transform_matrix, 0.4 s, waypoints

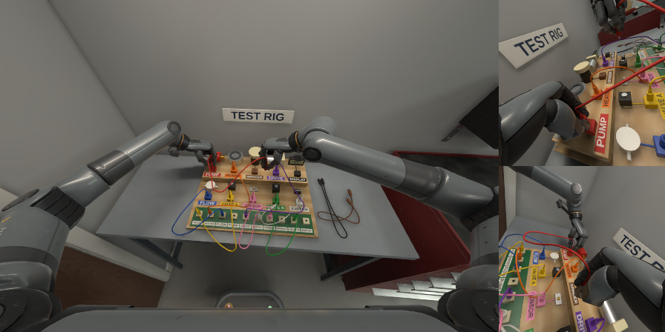R 530 -62 191, -8 22 -97, 64 76 12, 1, tips 15 37 123, 24 52 125, 6 57 125, -14 43 56. L 625 171 97, -12 -22 -97, -52 84 -12, 0, tips 17 -37 123, 24 -58 126, 6 -49 122, -14 -43 56. Base. Head 0 49. Camera 128 0 642, 66 0 -75, 0 -100 0
right matrix: -0.767 0.637 -0.080 0.530 0.610 0.762 0.216 -0.062 0.198 0.117 -0.973 0.191; gripper: 0.001; thumb: 0.015 0.037 0.123; index: 0.024 0.052 0.125; middle: 0.006 0.057 0.125; ring: -0.014 0.043 0.056
left matrix: -0.843 -0.524 -0.124 0.625 -0.492 0.843 -0.216 0.171 0.217 -0.121 -0.969 0.097; gripper: 0.000; thumb: 0.017 -0.037 0.123; index: 0.024 -0.058 0.126; middle: 0.006 -0.049 0.122; ring: -0.014 -0.043 0.056
base: 0.000 0.000 0.000
head: 0.000 0.849

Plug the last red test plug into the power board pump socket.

right matrix: -0.767 0.637 -0.080 0.530 0.610 0.762 0.216 -0.062 0.199 0.117 -0.973 0.191; gripper: 0.000; thumb: 0.019 0.059 0.114; index: 0.023 0.040 0.119; middle: 0.006 0.046 0.119; ring: -0.013 0.043 0.056
left matrix: -0.843 -0.523 -0.128 0.624 -0.491 0.844 -0.214 0.171 0.220 -0.117 -0.969 0.093; thumb: 0.021 -0.064 0.111; index: 0.022 -0.034 0.115; middle: 0.006 -0.049 0.123
